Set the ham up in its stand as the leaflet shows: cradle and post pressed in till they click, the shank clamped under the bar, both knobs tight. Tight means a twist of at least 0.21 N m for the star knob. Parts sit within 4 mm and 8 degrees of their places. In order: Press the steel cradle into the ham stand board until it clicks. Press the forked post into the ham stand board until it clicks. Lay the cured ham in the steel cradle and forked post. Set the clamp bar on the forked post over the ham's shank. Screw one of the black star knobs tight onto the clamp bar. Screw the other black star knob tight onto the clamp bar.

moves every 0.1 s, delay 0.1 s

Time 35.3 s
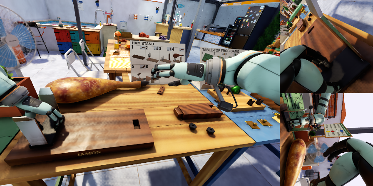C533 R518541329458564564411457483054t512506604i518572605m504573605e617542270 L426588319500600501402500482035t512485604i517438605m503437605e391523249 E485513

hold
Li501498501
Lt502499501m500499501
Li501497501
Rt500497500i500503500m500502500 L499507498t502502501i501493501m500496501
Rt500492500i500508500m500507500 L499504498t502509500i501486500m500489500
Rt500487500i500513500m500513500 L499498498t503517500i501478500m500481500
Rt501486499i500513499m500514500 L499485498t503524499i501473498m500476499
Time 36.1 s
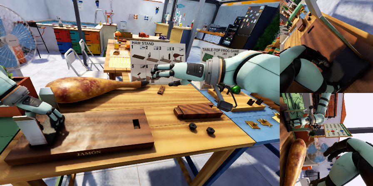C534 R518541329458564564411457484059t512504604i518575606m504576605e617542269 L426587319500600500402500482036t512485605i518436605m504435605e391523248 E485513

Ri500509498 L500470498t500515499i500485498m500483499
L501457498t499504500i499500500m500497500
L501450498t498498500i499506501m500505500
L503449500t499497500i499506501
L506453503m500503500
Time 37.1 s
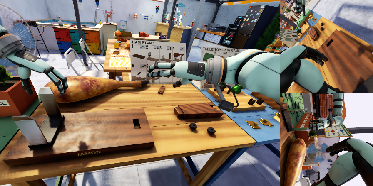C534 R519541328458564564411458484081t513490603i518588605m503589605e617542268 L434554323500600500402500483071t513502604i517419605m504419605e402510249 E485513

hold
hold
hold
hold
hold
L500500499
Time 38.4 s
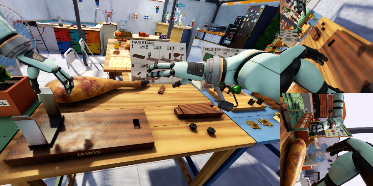C534 R518541329458564564411458484081t513490603i518588604m503589605e617542269 L436555325500600500402500483071t513502604i517419605m504419605e404511251 E485513

R500483496501500500500e497502505 L500483496e500496501
R501475496e495497505 L500475496501500501500e503491502
R501471496e493493505 L501471496e507488503
R500475498e493492505 L501475497e508489504
R499478500e493489503 L500479499e510488504
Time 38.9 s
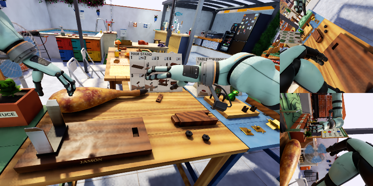C531 R517541334457563565411458483081t513490603i518589604m503589605e614552277 L435555330499600502402499482071t513502604i517419605m504419605e403518256 E485513

R499480501e494488501 L499481500e511488504
R499479500e494488501 L499480500e512488504
R500481499e494489500 L500481499e512490505
R500481500e493489500 L500482499e513491505
R499484501e493490500 L499486500500500500500e515492506
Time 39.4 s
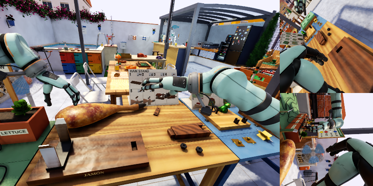C526 R514547345457563564411457482081t513490603i518589604m503589605e609561287 L432561341499600501402499482071t513502604i517419605m504419605e405527266 E485513

Re494495500 L499493500e513498507
R499499501499500500500 L500500500
R499500501 L499502499500500500500
hold
hold
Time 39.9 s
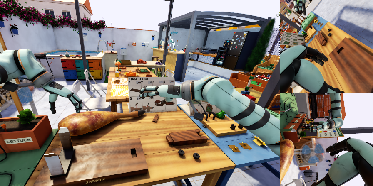C525 R512552350457564563411457483081t513490603i518589604m503589605e605566291 L430566345500600500402500482071t513502604i517419605m504419605e408532272 E485513

hold
hold
B505501501
B514502503
B526503505
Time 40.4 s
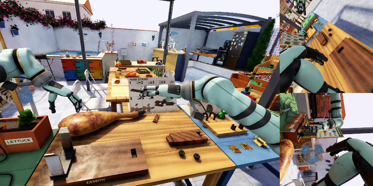C524 R512552350457564564411457482081t513490603i518589604m503589605e605566292 L430565346499600501402500482071t513502604i517419605m504419605e407532272 E485513

B537505507
B545507508
L498499501 B550508509
B554508510
B554508510
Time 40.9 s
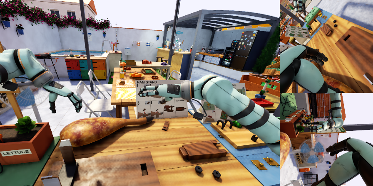C525 R512552350457564563411457483081t513490603i518589604m503589605e607565288 L430566346500600500402500482071t513502604i517419605m504419605e410532269 E485513

B551507510
B546507509
B539506507
B529504505
B517502504
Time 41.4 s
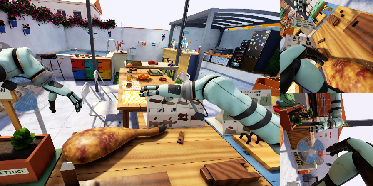C525 R513552349457564563411457483081t513490603i518589604m503589605e607565288 L431566345500600500402500482071t513502604i517419605m504419605e409531268 E485513

hold
hold
hold
hold
hold
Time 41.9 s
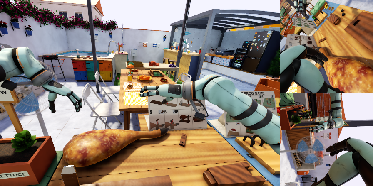C524 R512552350457564564411457482081t513490603i518589604m503589605e605565292 L430565345499600501402500482071t513502604i517419605m504419605e407531272 E485513

hold
hold
hold
hold
hold
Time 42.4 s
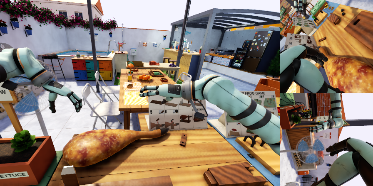C525 R512552350457564564411457483081t513490603i518589604m503589605e606565291 L430565345500600501402500482071t513502604i517419605m504419605e408531271 E485513

hold
hold
hold
hold
hold
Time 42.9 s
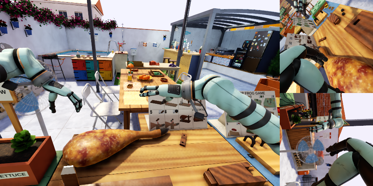C525 R512552350457564564411457483081t513490603i518589604m503589605e606565291 L430566345500600500402500482071t513502604i517419605m504419605e408532271 E485513

hold
hold
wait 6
E494514
E481542
E466575
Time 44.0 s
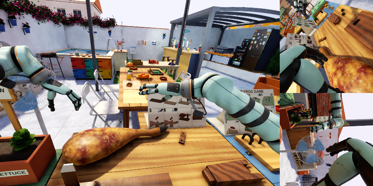C526 R511551350456564563411457481081t513490603i518589604m503589605e605564293 L429565344500600501402500480071t513502604i517419605m504419605e407531270 E484515

E455598
E453603
E460588
E475556
hold
